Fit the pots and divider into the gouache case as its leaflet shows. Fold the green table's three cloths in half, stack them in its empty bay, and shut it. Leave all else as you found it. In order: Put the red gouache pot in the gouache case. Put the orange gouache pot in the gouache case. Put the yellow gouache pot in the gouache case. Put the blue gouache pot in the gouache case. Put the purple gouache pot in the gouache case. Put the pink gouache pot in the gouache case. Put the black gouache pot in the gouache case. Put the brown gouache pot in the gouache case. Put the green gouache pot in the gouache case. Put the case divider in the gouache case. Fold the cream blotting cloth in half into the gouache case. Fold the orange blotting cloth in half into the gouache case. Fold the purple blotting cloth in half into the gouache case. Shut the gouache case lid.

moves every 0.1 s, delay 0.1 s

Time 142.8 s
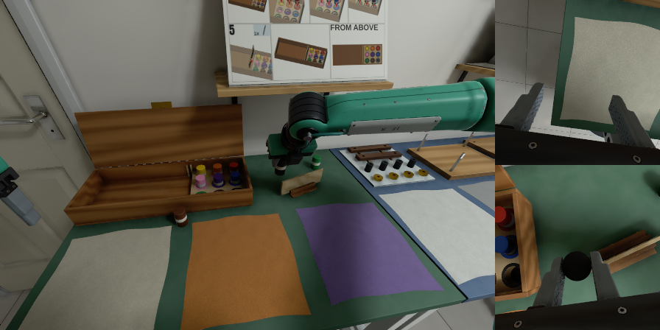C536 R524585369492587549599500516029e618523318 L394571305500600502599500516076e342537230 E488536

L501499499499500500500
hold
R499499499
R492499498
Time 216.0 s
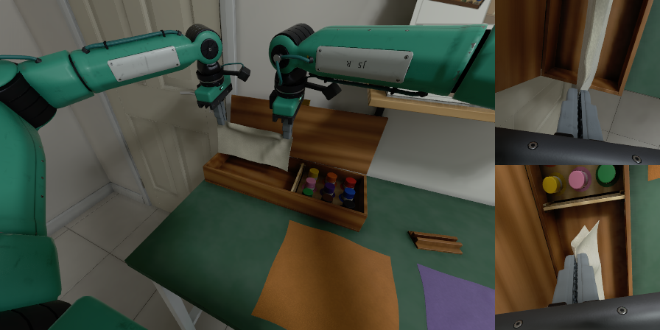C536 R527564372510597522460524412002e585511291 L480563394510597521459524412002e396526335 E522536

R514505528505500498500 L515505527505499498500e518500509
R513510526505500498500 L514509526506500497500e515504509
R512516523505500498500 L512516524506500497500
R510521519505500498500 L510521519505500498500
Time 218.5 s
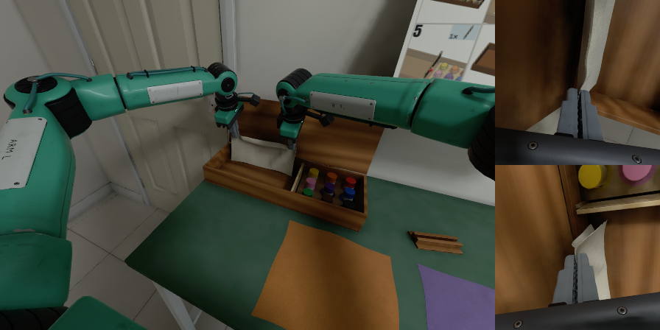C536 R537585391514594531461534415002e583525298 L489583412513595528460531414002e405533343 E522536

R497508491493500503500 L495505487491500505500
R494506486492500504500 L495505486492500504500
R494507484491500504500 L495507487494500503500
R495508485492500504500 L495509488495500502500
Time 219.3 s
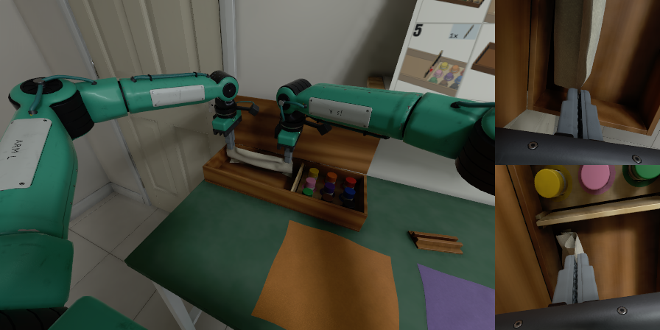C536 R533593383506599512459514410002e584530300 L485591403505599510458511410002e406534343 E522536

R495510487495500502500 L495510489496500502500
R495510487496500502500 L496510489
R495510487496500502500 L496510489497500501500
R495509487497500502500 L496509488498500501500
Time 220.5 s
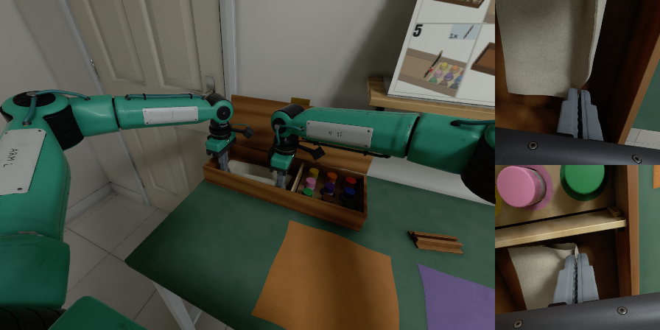C536 R527606369501600502458502409002e589535300 L479604391500600501458501409002e400539342 E522536

R496509488 L497509489e497502499
R496507490 L497507491
R497505492 L498505493
R499504495
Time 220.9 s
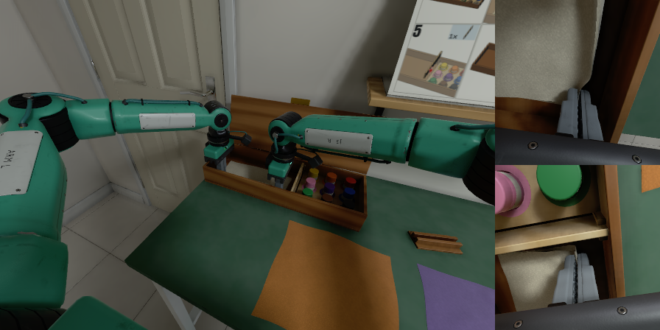C536 R525610365501600501458501409002e590536300 L477609387500600500458500409002e398540341 E522536

hold
hold
R500500498 L500498499
R500497498499499500512 L500497499500500500513
hold
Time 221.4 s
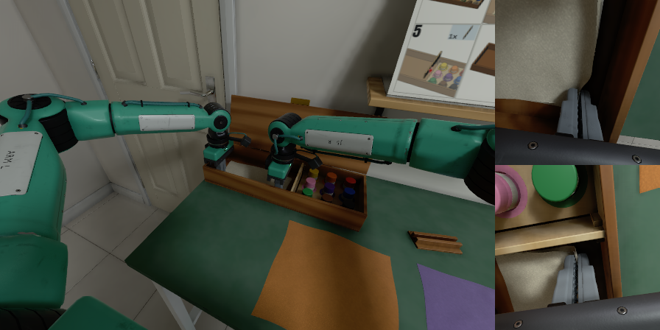C536 R525610365500600501458501409003e590536300 L477610386500600500458500409002e397541341 E522536

hold
hold
hold
R500498498 L501498499
R500496498 L500496499
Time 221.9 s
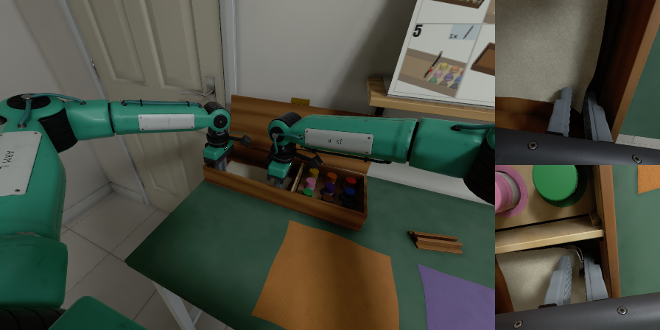C536 R524610364501600500458501409015e590536300 L477609386500600500458500409015e397540340 E522536

R501493499 L500493499
R501490499 L500490499
R500484499 L501484499
R500477499 L501477499
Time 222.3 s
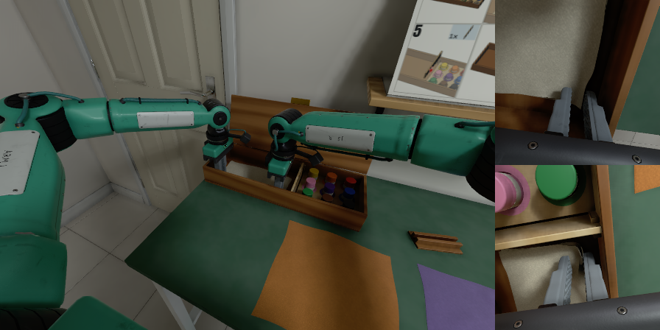C536 R524607364500600500458500409015e590535300 L477606386500600500458500409015e397540340 E522536

R500470498 L500470498
R500466496 L499466497
R499464493 L498464494e500486496
R497466491 L497466491e497486494
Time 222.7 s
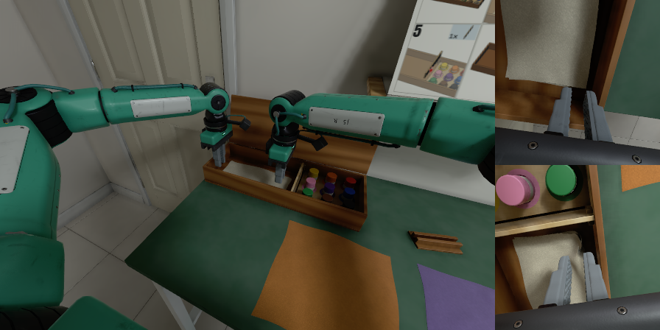C536 R524596364501600500458501409015e590529298 L477596386500600500458500409015e396537339 E522536

R495473488 L496473488
R494482487 L495482487
R496491490e498493498 L497490491
L499496496
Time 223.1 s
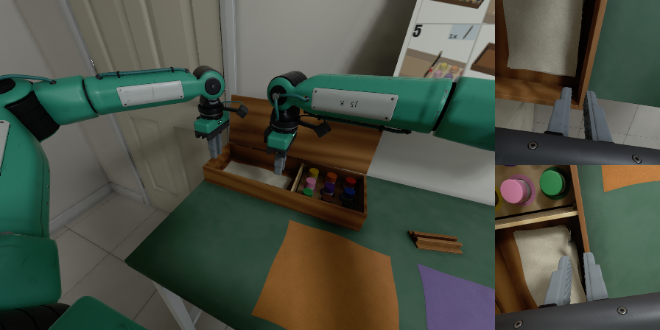C536 R522585360501600501458501409015e590523296 L475585382500600500458500409015e394532336 E522536

hold
hold
hold
R505500491500500500529 L505500491500500500529
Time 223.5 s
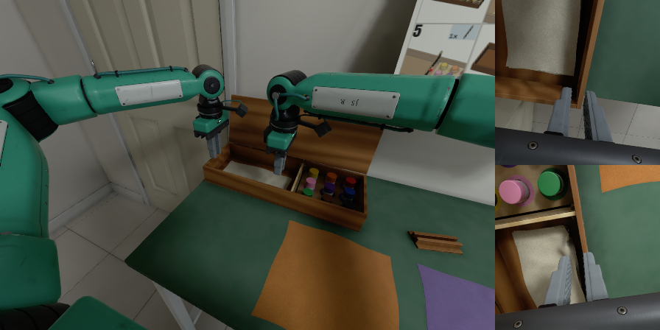C536 R522585359500600500458501409015e590522295 L474584381500600500458500409015e393532336 E522536

R512501482 L512501482
R520502472 L520502471
R524504464 L525502464e509494503
R526505461500501500500 L526503461e512493504
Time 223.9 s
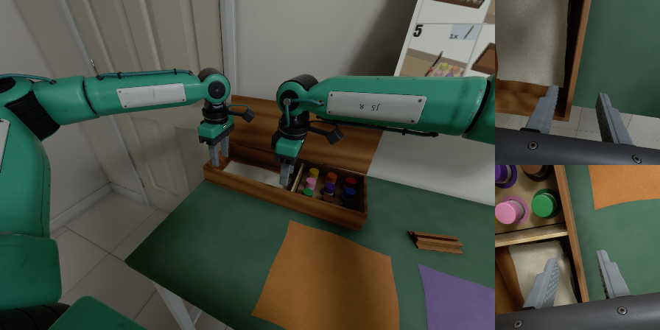C536 R528586351501600500458501409044e597521292 L480585373500600500458500409044e394532336 E522536

R526504460 L526503461e514492505
R526504461 L526504461
R526505461 L526504461
R527505461e531498475 L526504461500501500500
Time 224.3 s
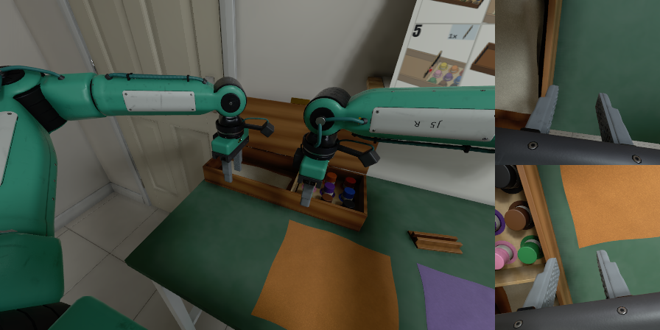C536 R537587337501600501458501409044e611518283 L489587359500600500458500409044e399528338 E522536

R526505461e530498473 L526503461
R526504460e530500472 L526503460
R526505460499501500500e530503471 L526503461
R526505461e529503470 L527503461499500499500
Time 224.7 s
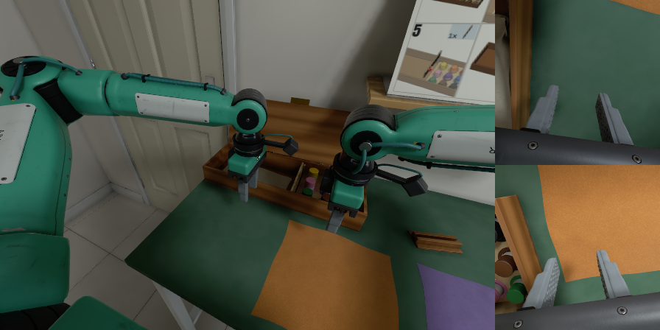C536 R547590321500600501458501409044e624518272 L500589344500600501457500410044e408525341 E522536

R526506461e528505469 L526505461
R525508462e527507468 L524508461499501500500
R523512462e525510469 L523512462
R521518464e523513472 L521518464
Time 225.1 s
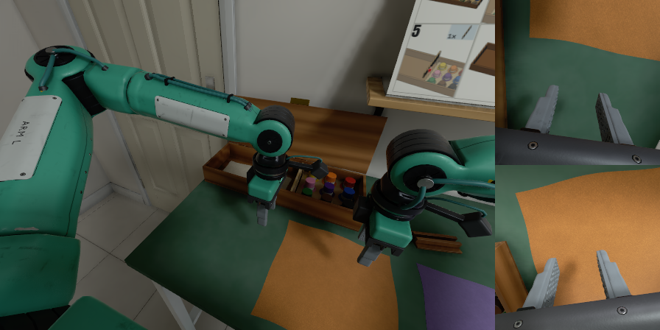C536 R559593303500600500457500410044e636519258 L512592326500600500457500410044e421521344 E522536

R519524466e520515476 L517524466
R516529471e518518481 L513530470
R512532476e514519487 L511533476
R507530485e508517496 L506530485
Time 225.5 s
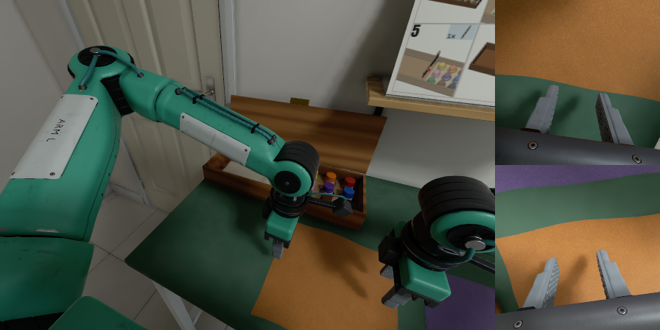C536 R567604290500600500457500410044e645525248 L519603313499600500457500410044e436522347 E522536

R502524494e503513504 L502524494
R499515499 L499515499
R498509500 L499508500
R499504500 L499504499
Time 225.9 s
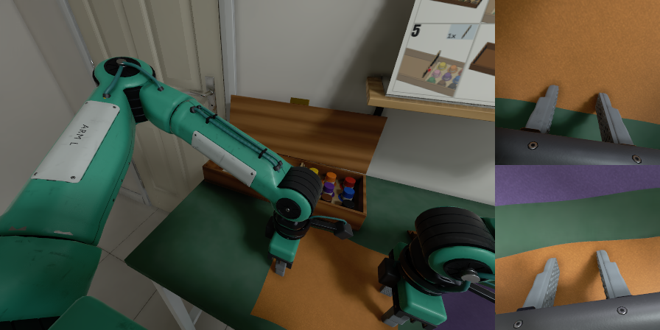C536 R568613287500600500457500410044e647531247 L520612311500600500457500410044e442526349 E522536

R500502500 L499503499
L499501500
hold
hold
R500501500501500500495 L499501500500500500495
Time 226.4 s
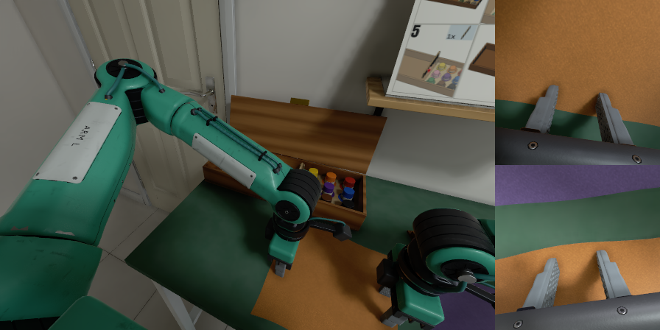C536 R568614288500600500457500410044e647531248 L520613311500600500456500410044e442527350 E522536

hold
hold
hold
R500501500500500500494 L499501499499500500494
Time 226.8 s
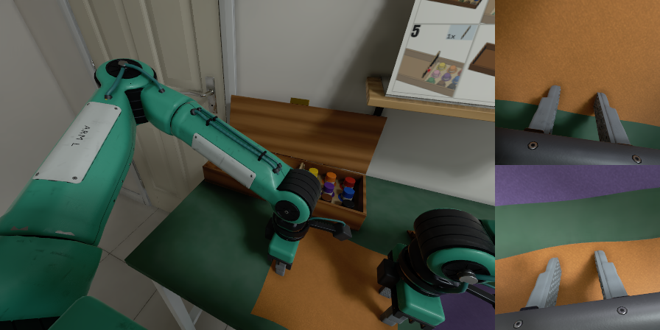C536 R568614288500600500457500410039e647532248 L520613311500600500456500410040e442527350 E522536

hold
hold
hold
R499501500501500499495 L499501499500500500495
hold
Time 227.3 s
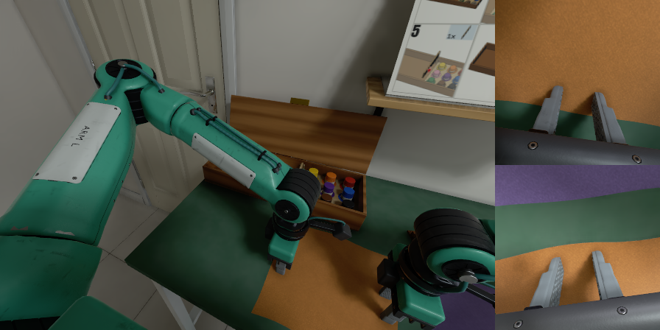C536 R568614288500600500457500410034e647532248 L520613311500600500457500410034e442527350 E522536

R499501500500500500500
hold
R500501500500500500494 L499501499500500500494
R500501500501500500500
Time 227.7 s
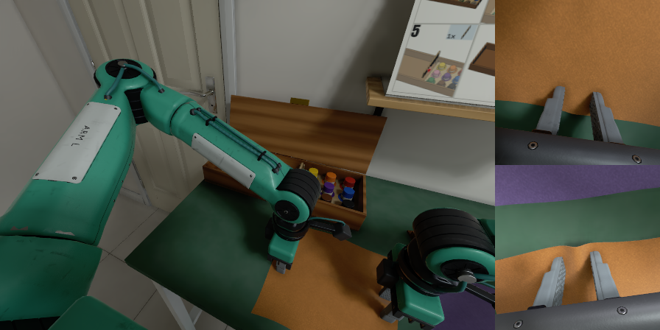C536 R568614288500600499457500410029e647531248 L520613311500600500457500410030e442527349 E522536

hold
hold
hold
R500501500500500500495 L499501499499500500495
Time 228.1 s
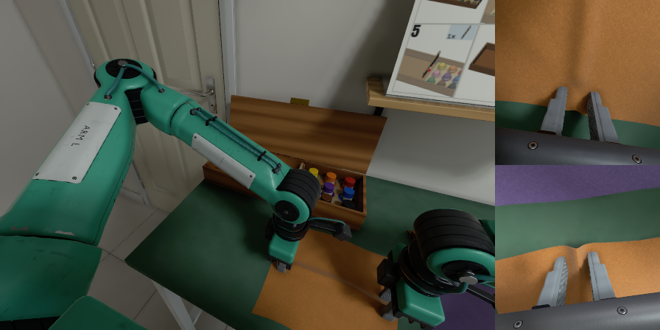C536 R568614288500600500457500410024e647532248 L521613311500600501457501410024e442527349 E522536

hold
hold
hold
R499501500501500500493 L499501500500500501493
hold
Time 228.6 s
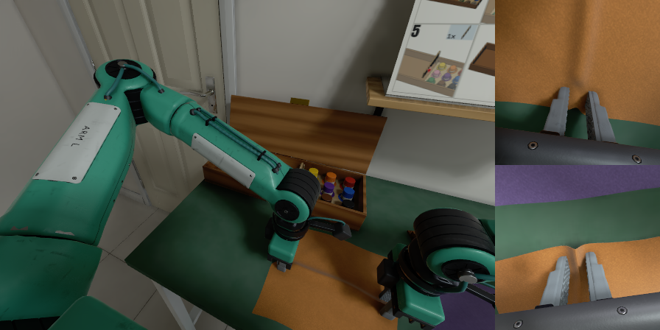C536 R568614288500600500457500410019e647532248 L521613311501600500457500410020e442527350 E522536

L499501499500500500500
hold
R500501500500500500495 L499501500500500500495
hold
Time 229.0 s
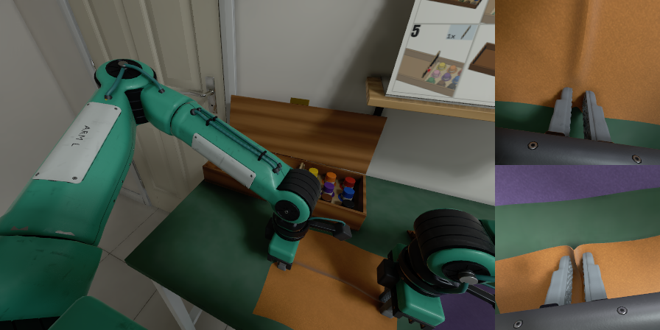C536 R568614288500600500457500410013e647532248 L520613311500600500457500410013e442527350 E522536

hold
hold
R500501500500500499495 L499501499500500500495
hold
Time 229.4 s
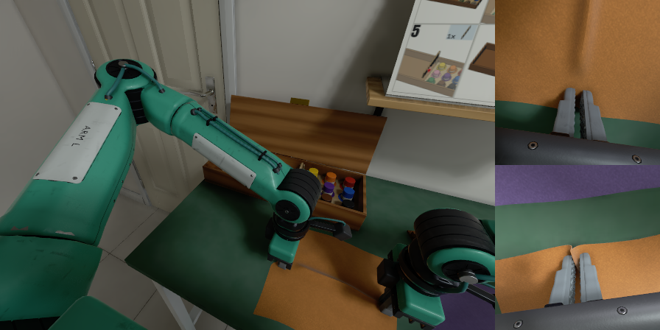C536 R568614288500600500457500410007e647532248 L521613311500600500457500410007e442527350 E522536

hold
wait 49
L499496500
L499491500500500500540
L499492500500500500540
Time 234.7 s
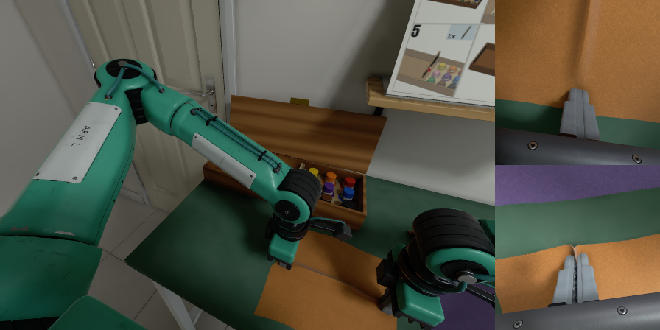C536 R568614288500600500457500410002e647531248 L520613311500600500457500410000e442527349 E522536

L499496499500500500538
hold
hold
L500503499
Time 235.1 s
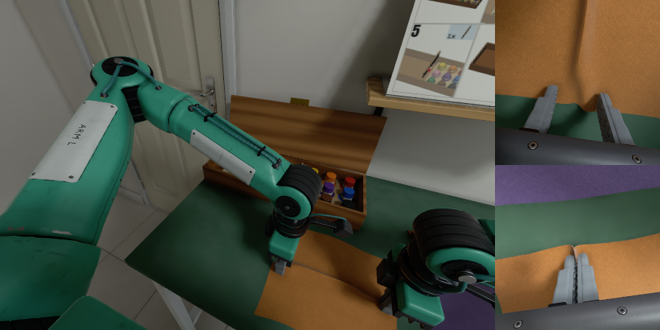C536 R568614288500600500457500410002e647531248 L520611311500600500457500410046e441526349 E522536

L500506499
L500507499
L499505500e502500500
hold
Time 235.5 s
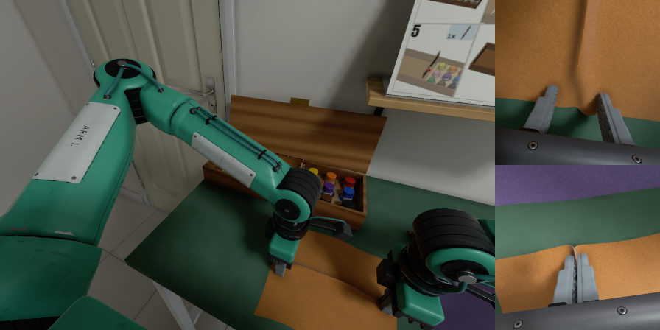C536 R568614288500600500457500410002e647531248 L520612311500600500457500410046e442527350 E522536

hold
hold
L499501500500500500495
hold
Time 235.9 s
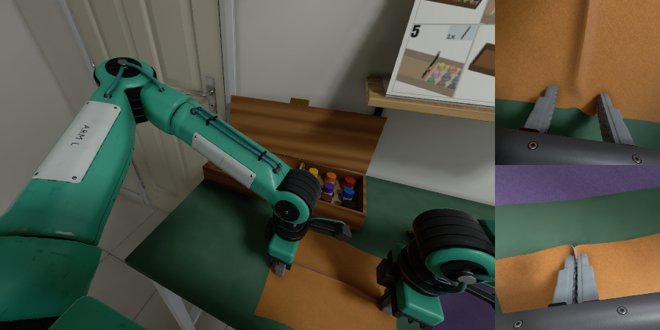C536 R568614288500600500457500410002e647532248 L520613311500600500457500410046e442526349 E522536

hold
hold
L499501499499500500495
hold
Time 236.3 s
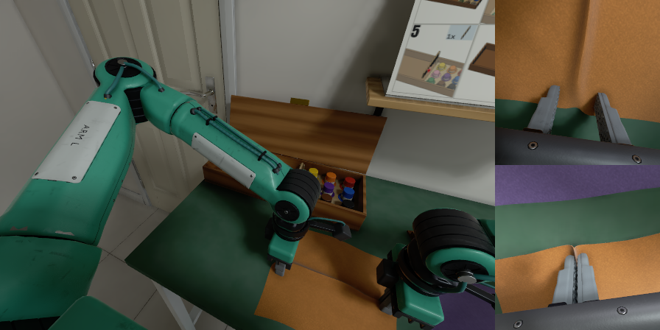C536 R568614288500600500457500410002e647532248 L520613311500600500457500410041e442526349 E522536

hold
L499501499500500500497
L499501499500500500494
hold
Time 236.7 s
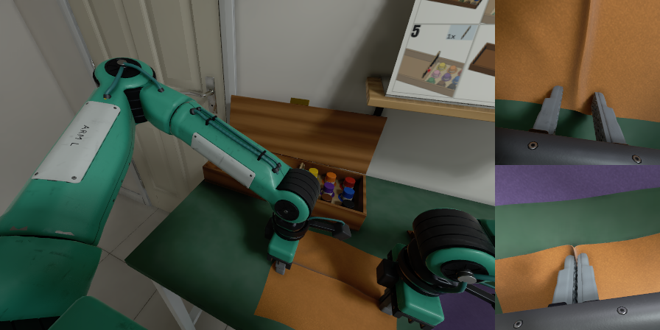C536 R568614288500600500457500410002e647532248 L520613311500600500457500410031e442527349 E522536

hold
hold
L499501499500500500495
hold
hold
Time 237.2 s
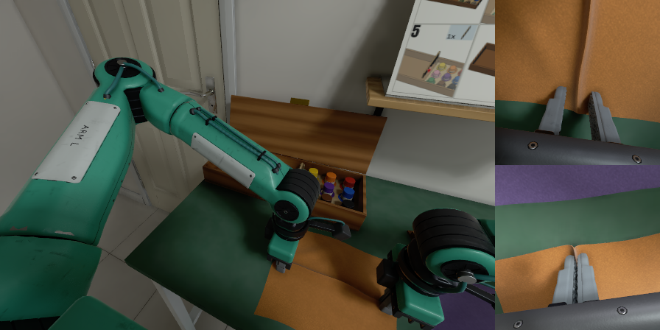C536 R568614288500600500457500410002e647532248 L520613311500600500457501410027e442527349 E522536

hold
L499501499500500500494
hold
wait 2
L500501499499500500495
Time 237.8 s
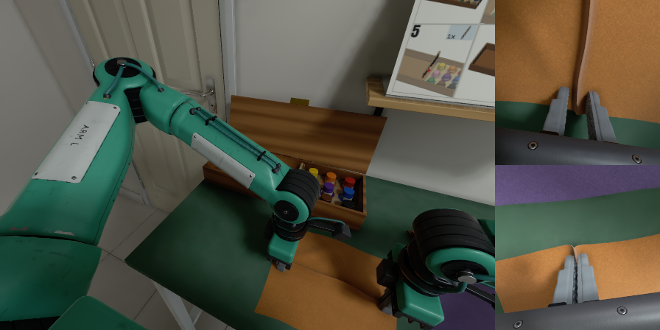C536 R568614288500600500457500410002e647532248 L520613311500600501457501410021e442527349 E522536

hold
hold
L499501499500500500500
L499501499500500500494
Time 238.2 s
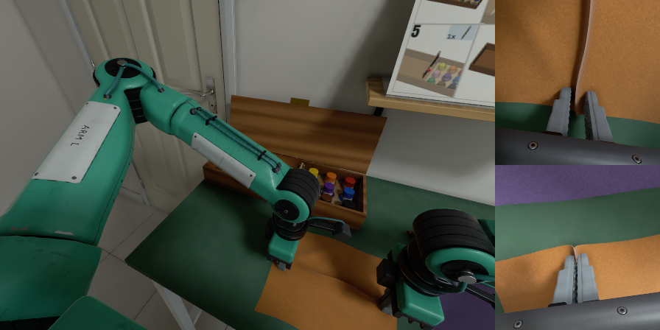C536 R568614288500600500457500410002e647532248 L520613311500600500457500410016e442527349 E522536

hold
hold
hold
L500501499500500500497
hold
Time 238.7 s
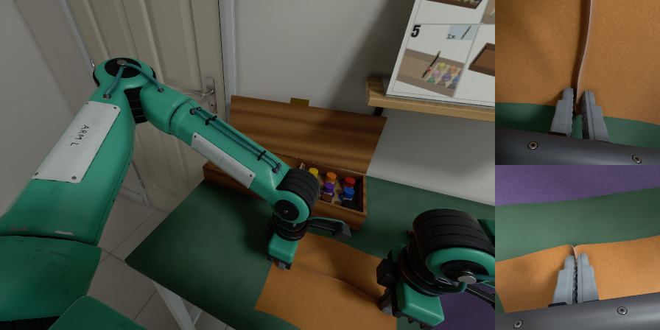C536 R568614288500600500457500410002e647532248 L520613311500600500457500410011e442527349 E522536

hold
hold
L500501499500500500495
hold
